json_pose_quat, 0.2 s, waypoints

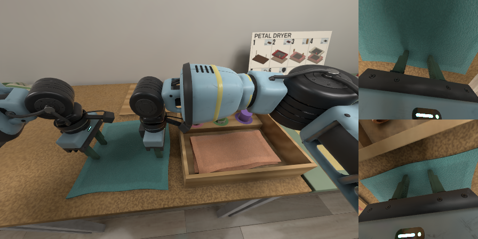R 442 65 15, 1 0 -100, -100 -1 -1, 45. L 436 273 15, 0 -1 -100, -100 0 0, 45. Base. Head 0 45. Camera 218 -1 375, 71 0 -71, 0 -100 0
{"right": {"position": [0.442, 0.065, 0.015], "rotation": [0.004, -0.711, 0.703, -0.004], "gripper": 0.045}, "left": {"position": [0.436, 0.273, 0.015], "rotation": [0.001, 0.708, -0.706, 0.003], "gripper": 0.045}, "base": [0.000, 0.000, 0.000], "head": [-0.001, 0.786]}

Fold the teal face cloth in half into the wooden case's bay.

{"right": {"position": [0.441, 0.065, 0.012], "rotation": [0.002, -0.711, 0.703, -0.004]}, "left": {"position": [0.436, 0.273, 0.011], "rotation": [0.003, 0.708, -0.706, 0.003]}}
